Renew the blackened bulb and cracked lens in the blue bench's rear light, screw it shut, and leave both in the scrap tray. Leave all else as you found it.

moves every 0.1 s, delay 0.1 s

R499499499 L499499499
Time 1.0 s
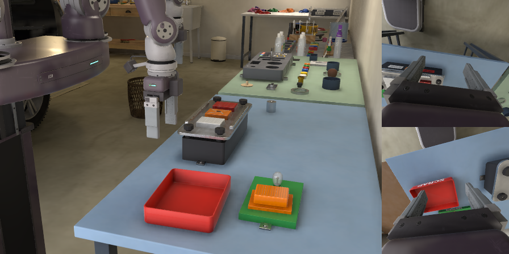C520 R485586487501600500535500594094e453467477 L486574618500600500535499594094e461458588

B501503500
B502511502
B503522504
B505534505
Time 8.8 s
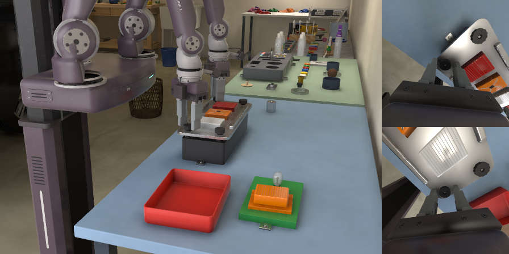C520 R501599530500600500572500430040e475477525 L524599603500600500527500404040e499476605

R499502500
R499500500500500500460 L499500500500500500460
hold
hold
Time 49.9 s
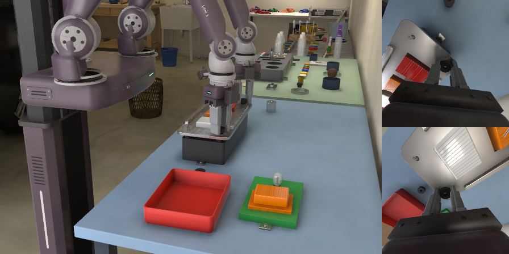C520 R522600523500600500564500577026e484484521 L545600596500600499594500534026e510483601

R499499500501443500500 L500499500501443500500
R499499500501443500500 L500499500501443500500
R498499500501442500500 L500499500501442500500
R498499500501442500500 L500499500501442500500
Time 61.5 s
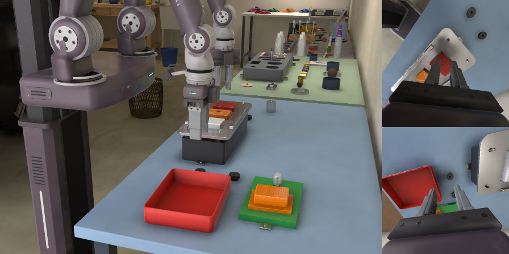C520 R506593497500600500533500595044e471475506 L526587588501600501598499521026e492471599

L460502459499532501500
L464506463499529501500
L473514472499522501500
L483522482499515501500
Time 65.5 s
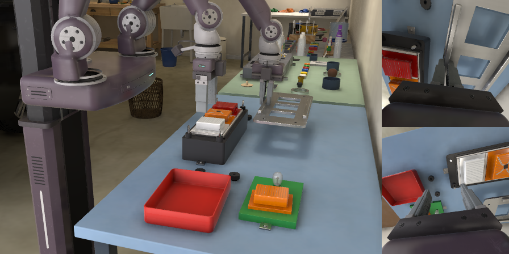C520 R513581522500600499532501595072e468470520 L564600584498600500594502467011e518492594

R512505557 L512543503
R512508557501500500500 L504533501
R512514554 L499520500
R511521549 L498510499
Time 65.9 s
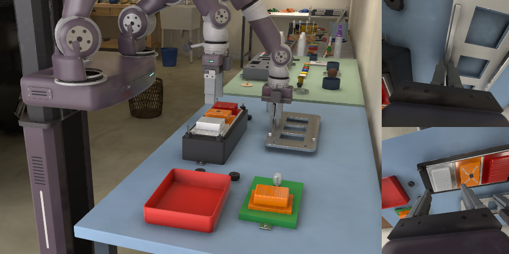C520 R519584547500600499533501595072e473475532 L571618586499600501595501467011e527508594

R507525534 L499504499
R504528518 L498502499499500500517
R502526507
R500522502
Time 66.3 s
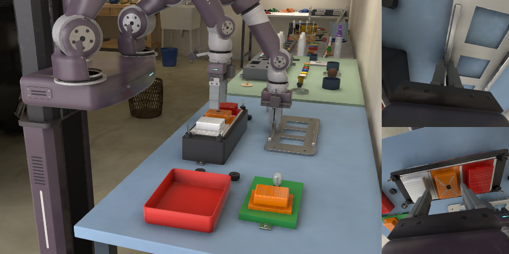C520 R523594562500600499533501595072e481485542 L571620586501600500595500467020e527510594

R499515500
R499509499
hold
hold
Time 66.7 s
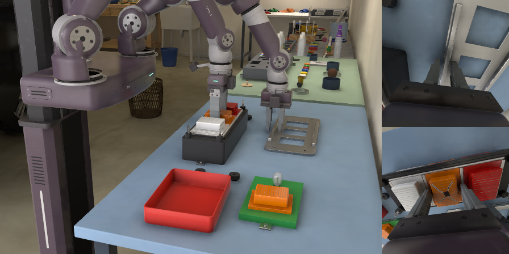C520 R523601563500600500532500595072e484490544 L571621586501600500595499467028e527510594

hold
R499500500
hold
hold
hold
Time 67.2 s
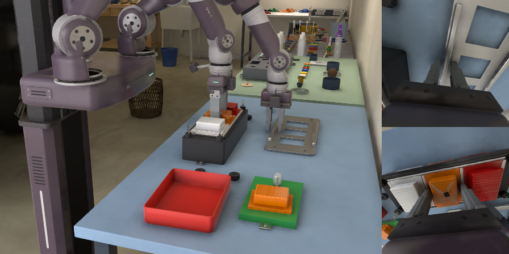C520 R524602563500600500533500595072e484490544 L571621586501600500595499467028e527510594

R498500500
hold
hold
R499499500500500500479
hold
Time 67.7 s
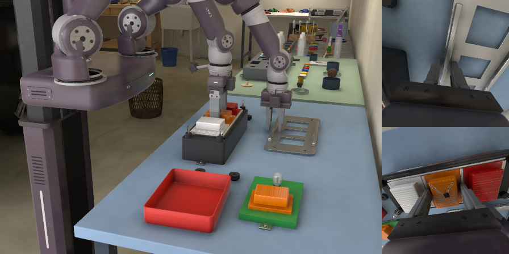C520 R523602563500600500533500595072e484490544 L571621586501600500595499467028e527510594

hold
hold
R499498499
R499492499500500500496
R499485499 L499499500
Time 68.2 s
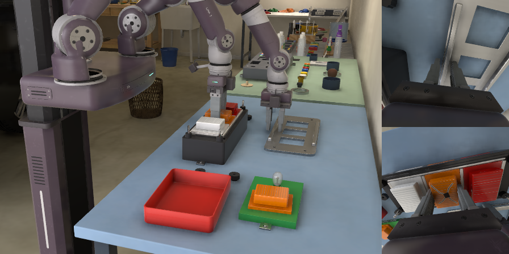C520 R523601563500600500533500595055e484490544 L571621586501600500595499467028e527510594

R499477499 L499493500
R498472497 L499484499500499500500
R495474486 L497473498500494500500
R492480473 L494463497501486500522
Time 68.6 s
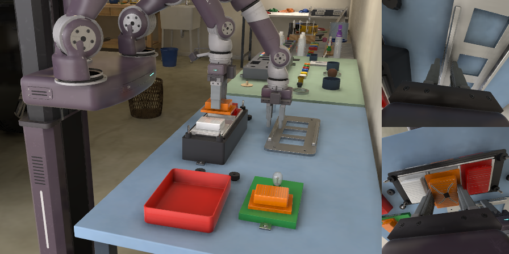C520 R523592562500600500532500595055e480484542 L571616586500600500595499469028e526507594

R490487458500499500500 L484456492501475500500
R488492447 L474455487500465501500
R487495442 L463461482500460501500
R487498441 L455469479500459501500
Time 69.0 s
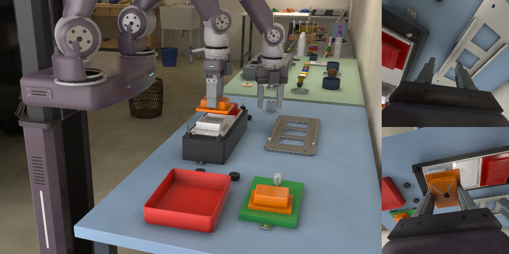C520 R519587546500600501531499595055e475477531 L565600583501600500600499503050e518492593

R487500441499499500500 L449479476500459501500
R487501442 L447487475500459501500
R487501442 L446493474500458501500
R487502442499500500500 L447498475500459501500
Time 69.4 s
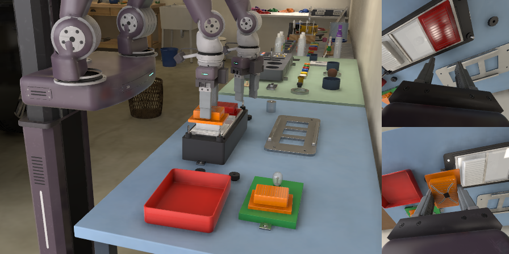C520 R513587517500600501530499595055e471473519 L542590572501600500575499566050e503479589

R487504443499499500500 L453505479500465501500
R488505443 L463512483500473501500
R488506443 L477519490499483501500
R488508443499499500500 L489524496499492501500
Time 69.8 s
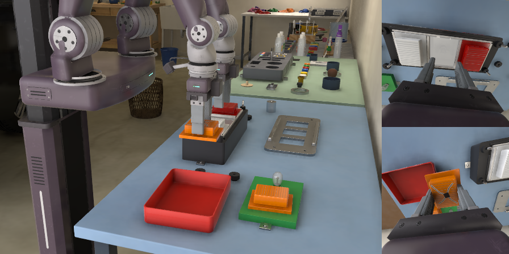C520 R507588492500600501529499596055e469473506 L524593563501600501536499593050e494476583

R488510443 L496525499
R488514444 L499521500
R489519447498499500500 L498514501
R489524452 L499508501
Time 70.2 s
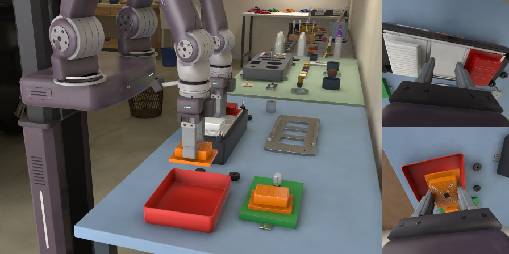C520 R503593471500600502529498596055e469478492 L523603563500600500532500595050e498482579

R492527467 L499503501
R496526482
R498518493
R499509499
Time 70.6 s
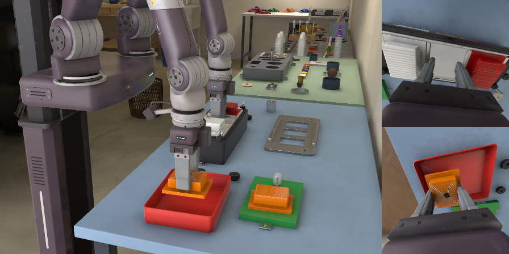C520 R499604455500600501528499596055e472487480 L523605563500600500533500595050e499484579

R500503501
hold
hold
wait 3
L500500502
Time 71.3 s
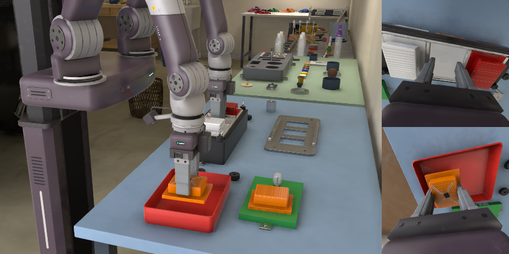C520 R499607455500600500528500596055e473489479 L523605563500600500533500595050e499484579

hold
hold
hold
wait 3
R497504501 L499499501
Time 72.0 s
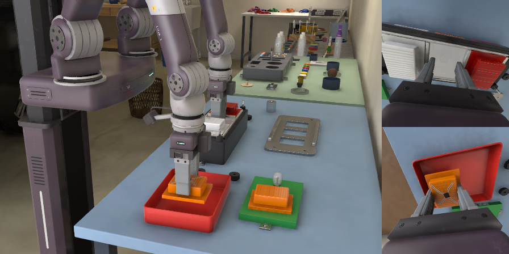C520 R499607455500600500528500596055e473489479 L523605563500600500533500595050e499484579

R495510500 L498498501500500500516
R496515499
R498518500
R499518501
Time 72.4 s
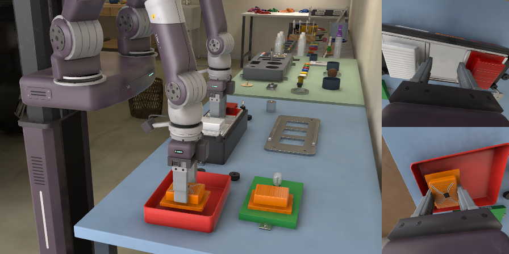C520 R498612455500600500528500596055e474492477 L522605563500600500533500595061e499484579

R500516501
R499511501 L499495501
R499506501 L499489501
R499502501 L499480501
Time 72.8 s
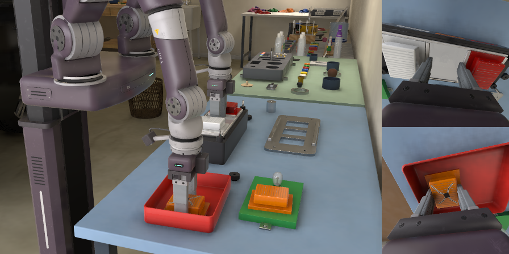C520 R498618455500600500528500596055e476497475 L522604563500600500533500595061e499483579

R499501501500500500513 L500474501
L503475504500498500500
L506478511500495500500
L514482527500489500500
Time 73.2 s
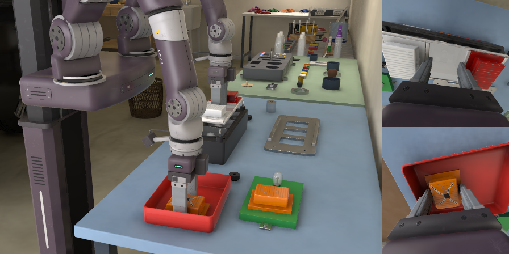C520 R498619454500600500528500596068e477498475 L523594564500600500531500595061e494477583

R499497502 L520487543500483500500
R499490502 L522491554500479500500
R499482502 L520494560500478500500
R500471503 L514496563501477500500
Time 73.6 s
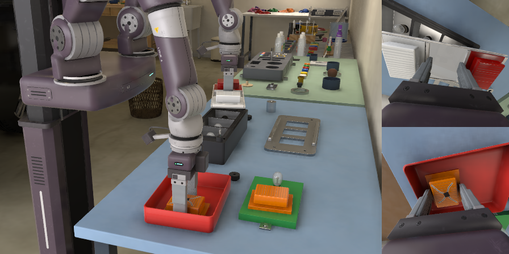C520 R498617455500600500528500596068e476497475 L532589583500600499505501600061e495473593

R500463507500500500470 L509497564501477500500
R502458520 L503499564501477499500
R505458535501501500500 L498500565501477499500
R507466549 L492501565501476500500
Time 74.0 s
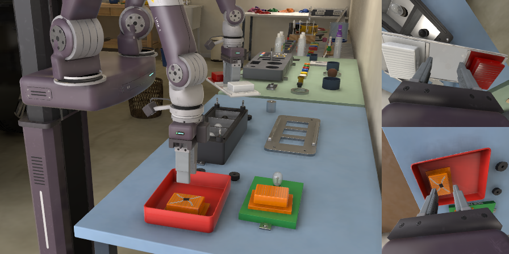C520 R499601461500600499528501596038e471485482 L536588610500600499470501596061e497473608

R508476557500501500500 L488503561502477500500
R509484560500501500500 L486506549502481500500
R509489561501502500500 L487507536501486500500
R509493561 L492507521501492500500
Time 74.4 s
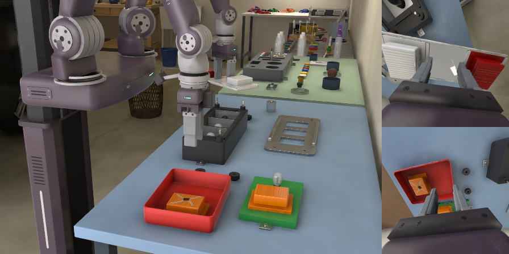C520 R504591485501600498530501595038e469475499 L531590634500600499443501582061e496474621

R509495561 L496505510
R509497561502501501500 L498503503501499500500
R508499560
R507500552501501500500
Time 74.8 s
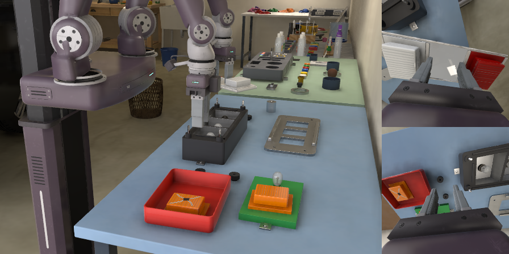C520 R508589512500600499532501595038e470473513 L530593638500600500439500579061e497476625

R505499541
R503499526
R501500513
R500500505
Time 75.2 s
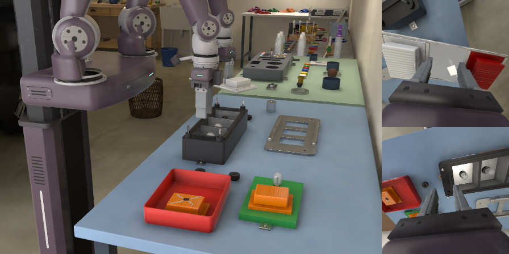C520 R511589527500600499532501595038e472474522 L530593639500600500439500579061e497476624

hold
hold
hold
hold
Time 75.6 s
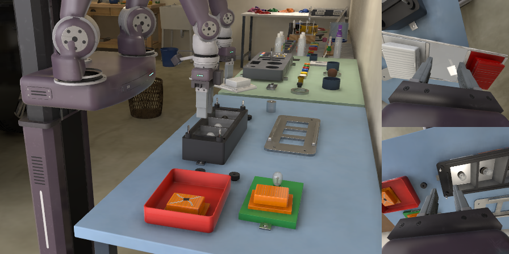C520 R511589528500600500532500595038e472474523 L530593639500600500439500579061e497476624

hold
R498499498
hold
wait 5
R501500506
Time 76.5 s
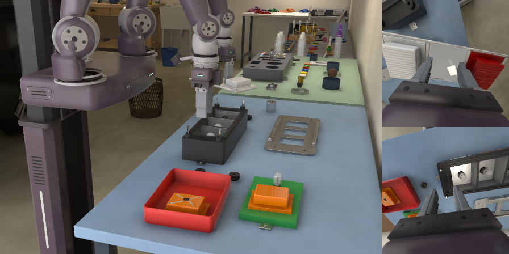C520 R511589528500600500532500595038e472474522 L530593639500600500439500579061e497476624

R504500515
R509499529
R512499541
R515500549
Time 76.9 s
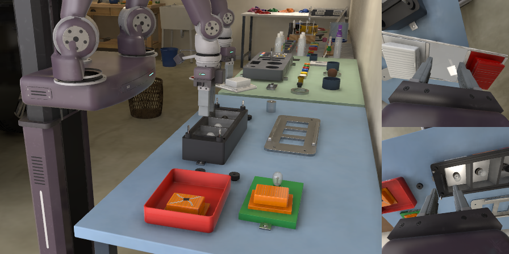C520 R513589532500600500533500595038e473475526 L530593638500600500439500579061e497476624

R516501553
R517502555
R517505555
R516510554
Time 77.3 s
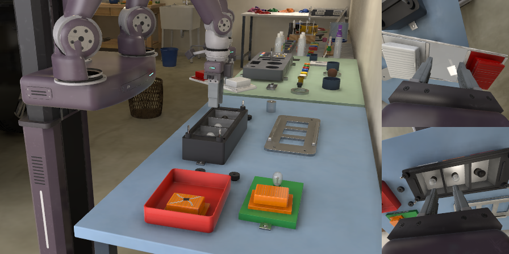C520 R521590557500600499533501595038e478481539 L530593639500600500439500579061e497476624

R516515552
R513522543
R509529531
R504530516
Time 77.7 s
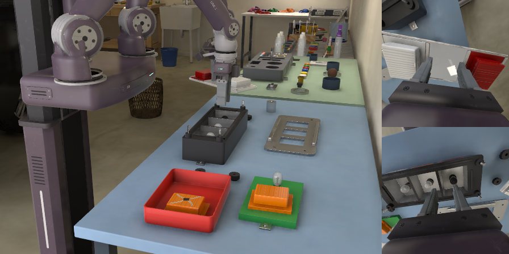C520 R529597579500600499533501595038e484493551 L530593639500600500439500579061e497475624

R501528505
R499524500
R499521499
R500514499
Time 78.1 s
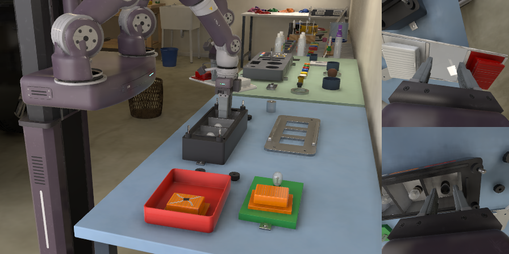C520 R530608583500600499533501595038e488504556 L530593638500600500439500579061e497475624

R499508499
hold
R498500499500500500462
hold
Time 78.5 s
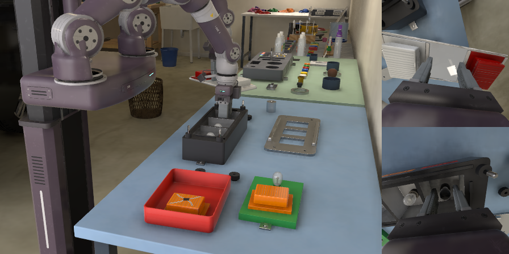C520 R530614583500600500533500595038e489507556 L530593639500600500439500579061e497475624

hold
hold
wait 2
R499495499
R499492499
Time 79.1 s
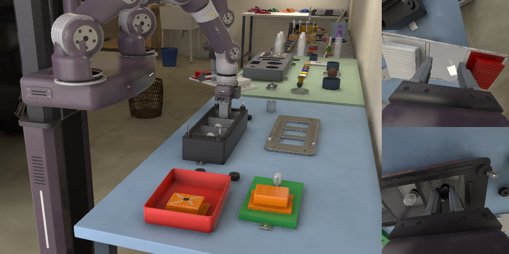C520 R530614583500600500533500595022e489507556 L530593639500600500439500579061e497476624

R499488500
R499483500
R498480499
R498483499
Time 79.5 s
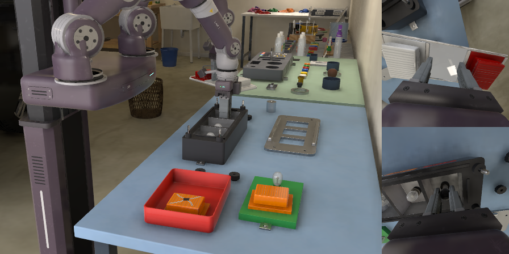C520 R530609583500600500533500595022e488504556 L530593638500600500439500579061e497475624

R500475500
R499467498
R497465491
R494468481
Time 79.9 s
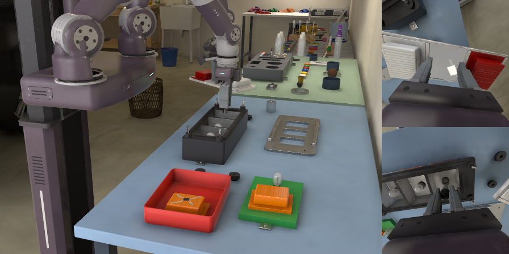C520 R530600583500600500533500595022e485497554 L530593639500600500439500579061e497476624

R490475464500499500500
R488481449
R486488442
R485493440
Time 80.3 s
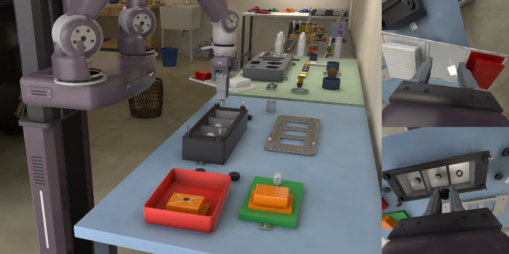C520 R527589569501600501532499595022e480485544 L530593639500600500439500579061e497476624

R485496440
R485498440499499500500
R485499440
R485500440
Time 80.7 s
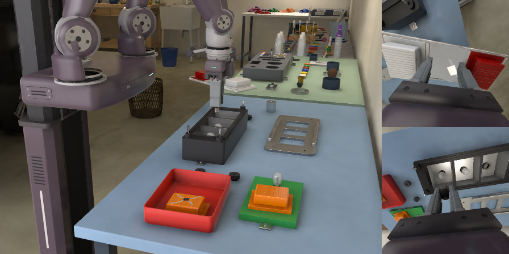C520 R521587543500600501531499595022e476477530 L530593639500600500439500579061e497476624

R485502439499499500500
R485503439
R485504440
R485506441
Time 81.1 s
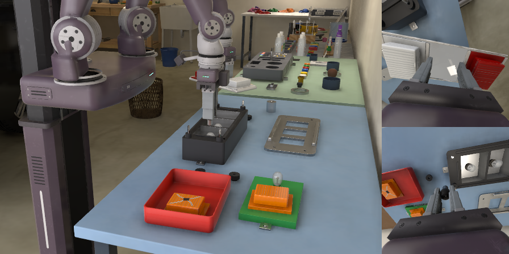C520 R513588514500600501529499596022e472474517 L530593638500600500439500579061e497476625

R485509441499499500500
R486512441
R487517443
R487523448
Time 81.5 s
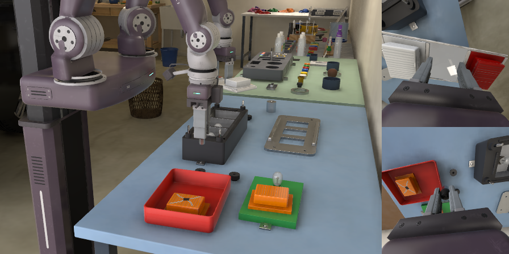C520 R507592489501600501529499596022e471475504 L530593638500600500439500579061e497476625

R490527462
R494526478499499500500
R497518490
R498510497
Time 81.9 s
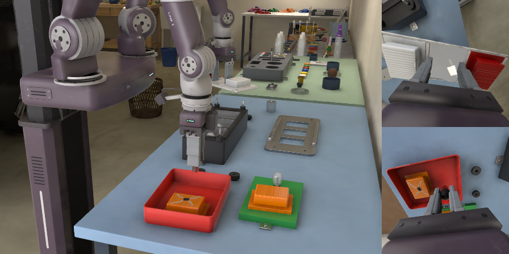C520 R504603475500600501528499596022e475483492 L530593638500600500439500579061e497476625

R498504500
R499501500
hold
hold
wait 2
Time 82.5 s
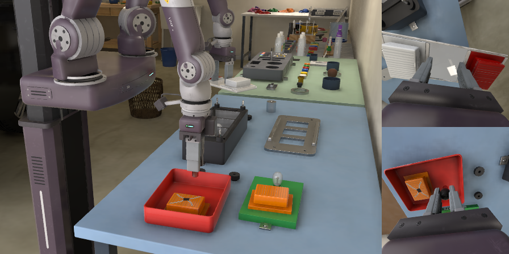C520 R504605475500600500528500596022e476485491 L530593638500600500439500579061e497476624

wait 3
R500500500
hold
R499499500
hold
hold
R500505500e500506501 Le496503498
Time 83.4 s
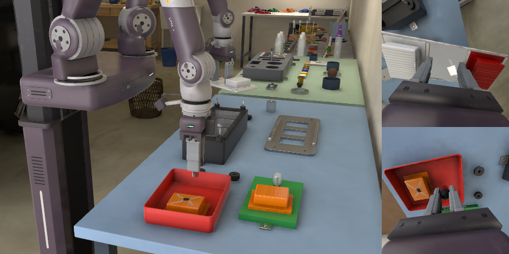C520 R504605475500600500528500596022e476485491 L530593638500600500439500579061e497476624

R500511501
R500515500
R500516499
R499517500
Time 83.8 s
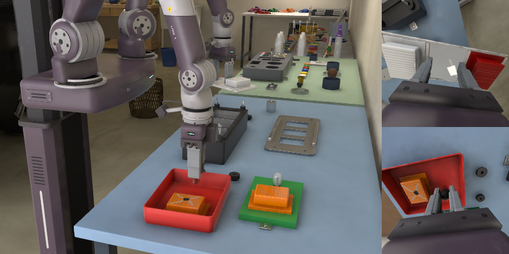C520 R504610475500600501528500596022e477489490 L530593638500600500439500579061e496476624

R499516500
R498511500
R499506500
R499502500499500500500
